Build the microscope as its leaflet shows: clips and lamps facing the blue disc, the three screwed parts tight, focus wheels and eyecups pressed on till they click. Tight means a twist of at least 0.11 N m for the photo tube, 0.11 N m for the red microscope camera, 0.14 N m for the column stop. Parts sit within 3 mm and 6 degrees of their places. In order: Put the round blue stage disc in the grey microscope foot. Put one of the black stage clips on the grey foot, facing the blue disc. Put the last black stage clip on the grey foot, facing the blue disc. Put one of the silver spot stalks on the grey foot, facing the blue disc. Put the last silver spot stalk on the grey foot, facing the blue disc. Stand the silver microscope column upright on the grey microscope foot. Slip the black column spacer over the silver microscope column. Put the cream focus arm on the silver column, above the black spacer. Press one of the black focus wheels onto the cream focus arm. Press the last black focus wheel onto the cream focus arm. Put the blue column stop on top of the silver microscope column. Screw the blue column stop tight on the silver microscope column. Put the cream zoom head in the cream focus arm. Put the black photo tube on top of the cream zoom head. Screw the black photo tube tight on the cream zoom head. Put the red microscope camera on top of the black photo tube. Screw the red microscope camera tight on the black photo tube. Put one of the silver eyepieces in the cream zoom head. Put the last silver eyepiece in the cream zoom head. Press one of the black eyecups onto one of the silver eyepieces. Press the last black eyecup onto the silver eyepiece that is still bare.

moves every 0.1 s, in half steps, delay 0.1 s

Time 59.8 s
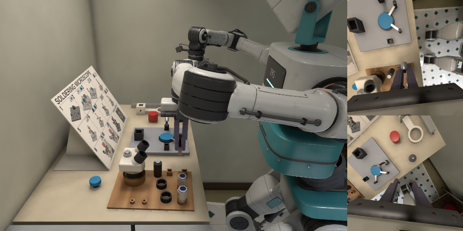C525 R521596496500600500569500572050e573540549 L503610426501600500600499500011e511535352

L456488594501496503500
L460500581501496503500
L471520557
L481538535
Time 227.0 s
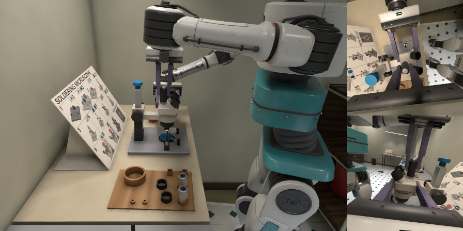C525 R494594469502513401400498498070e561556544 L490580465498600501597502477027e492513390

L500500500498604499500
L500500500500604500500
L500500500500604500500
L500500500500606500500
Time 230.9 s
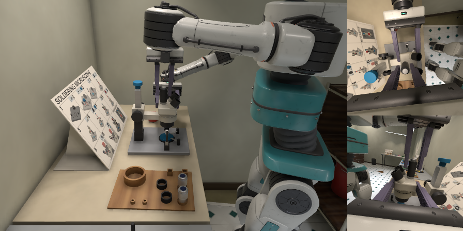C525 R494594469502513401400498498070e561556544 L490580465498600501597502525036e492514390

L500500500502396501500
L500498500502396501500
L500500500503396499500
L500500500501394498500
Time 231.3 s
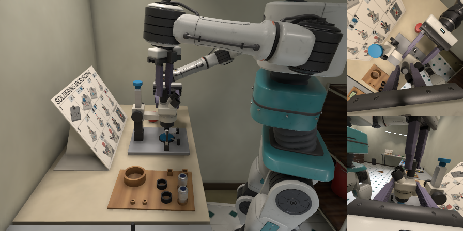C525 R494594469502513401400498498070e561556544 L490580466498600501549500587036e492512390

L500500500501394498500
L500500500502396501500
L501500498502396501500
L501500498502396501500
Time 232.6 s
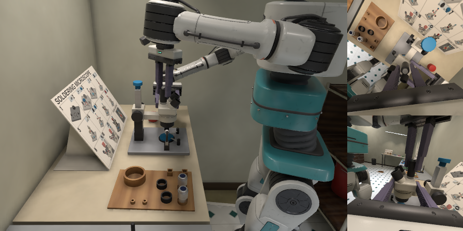C525 R494594469502513401400498498070e561556544 L490580465498600500428499569030e492510390

L500500500500500500494
hold
L500500500500500500494
L500500500500518500500
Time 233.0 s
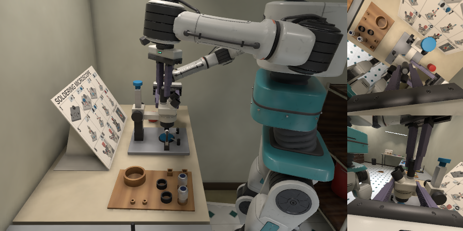C525 R494594469502513401400498498070e561556544 L490580465499600500428499569027e492510390

L500500500500558500494
L500500500497590501500
L500500500497602501500
L500500500498606499500
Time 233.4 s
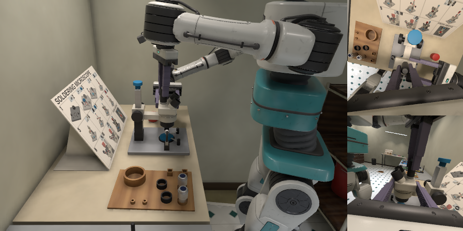C525 R494594469502513401400498498070e561556544 L490580465498600500479500598027e492511390

L500500500497606501500
L500500500499604502500
L500500500500604500500
L500500500498604499500
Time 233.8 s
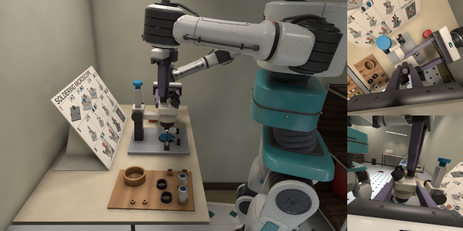C525 R494594469502513401400498498070e561556544 L490581465498600500556501583027e492513390

L500500500497604501500
L500500500499604502500
L500500500500604500500
L500500500498606499500
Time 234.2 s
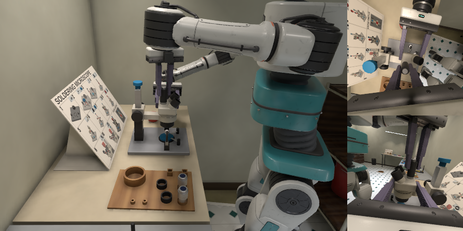C525 R494594469502513401400498498070e561556544 L490581465498600501599502517027e492514390

L500500500498606499500
L500500500500604500500
L500500500500604500500
L500500500498604499500
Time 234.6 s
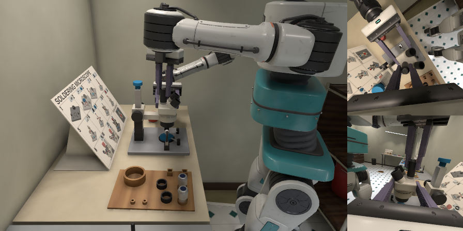C525 R494594469502513401400498498070e561556544 L490581465499600501580502440027e492515390

L500500500498604499500
L500500500500604500500
L500500500500604500500
L500500500498604499500
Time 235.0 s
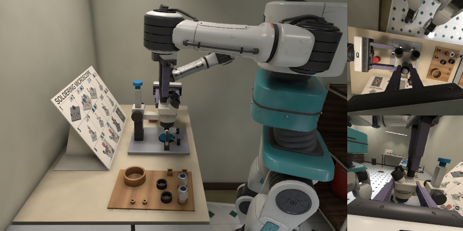C525 R494594469502513401400498498070e561556544 L490581465499600501513501401027e492515390

L500500500498606499500
L500500500498606499500
L500500500499606502500e500496500
L500500500499606502500
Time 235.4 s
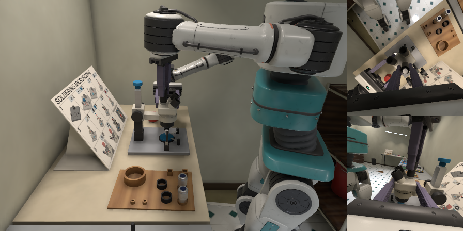C525 R494594469502513401400498498070e561556544 L490581465499600500438499421028e492515390

L500500500498606499500
L500500500498590499504
L500500500500550500500
hold
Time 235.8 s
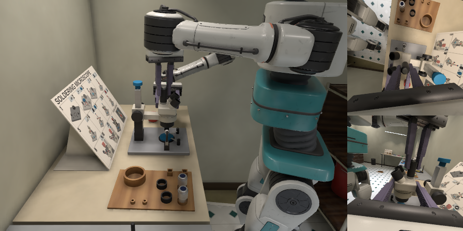C525 R494594469501513401400498498070e562556544 L490581465499600500404499471027e492516390

hold
L500500500500502500504
hold
hold
L500500500500500500514
L500500500500500500509
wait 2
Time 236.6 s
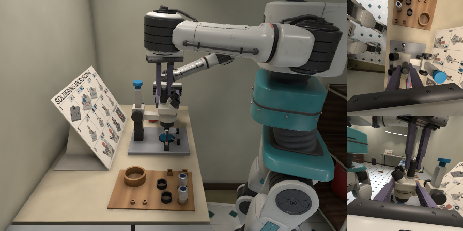C525 R494594469502513401400498498070e561556544 L490581465499600500404499472027e492516390

hold
hold
L500500500500484500500
L500500500501442498500
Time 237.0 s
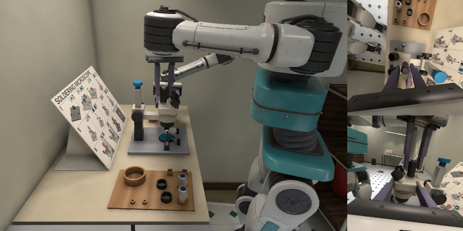C525 R494594469502513401400498498070e561556544 L490581465499600500406499467036e492516390

L500500500503408499500
L500500500502398501500
L500500500502396501500
L500500500503396499500
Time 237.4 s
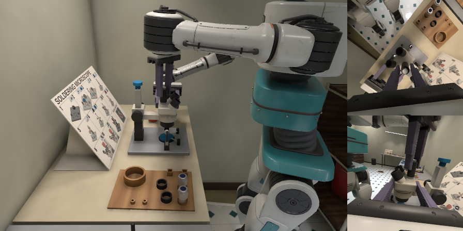C525 R494594469502513401400498498070e561556544 L490581465498600500453500412036e492515390

L500500500503396499500
L500500500503396499500e500494500
L500500500503396499500
L500500500503396499500
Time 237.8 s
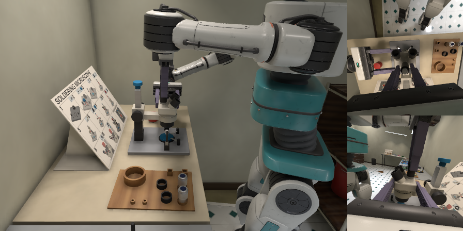C525 R494594469502513401400498498070e561556544 L490580465499600501531501405036e492515390

L500500500501396498500
L500500500501396498500
L500500500502394501500
L498500499502394501500
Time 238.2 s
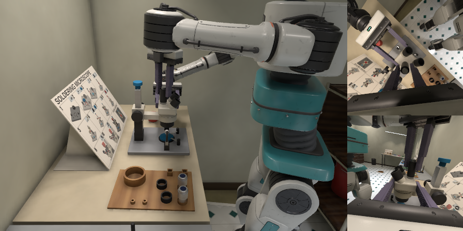C525 R494594469502513401400498498070e561556544 L490581465499600501590502457036e492514390

L498500499502396501500e501490498
L500500500503396499500
L502500501503396499500
L500500500502396501500
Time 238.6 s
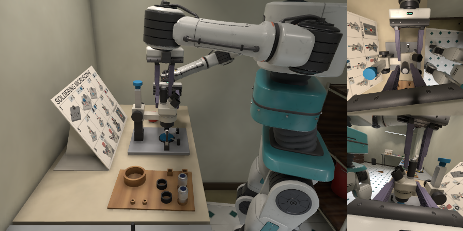C525 R494594469502513401400498498070e561556544 L490581465498600501594501535036e492513390

L500500500502396501500
L500500500503396499500
L500500500503396499500
L500500500500396500500
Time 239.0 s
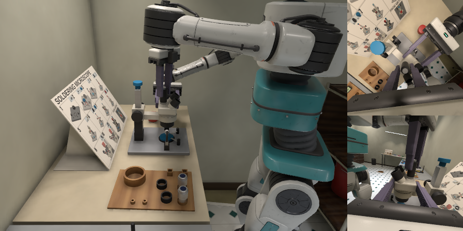C525 R494594469502513401400498498070e561556544 L490581465498600501540500592036e492512390

L500500500500396500500
L500500500503396499500
L500500500503396499500e501490498
L500500500502394501500
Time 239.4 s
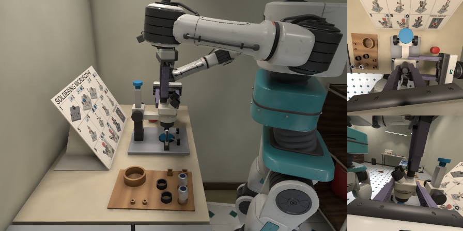C525 R494594469502513401400498498070e561556544 L490581465499600500462499592036e492511390

L500500500502412501500
L500500500500454500500
hold
hold
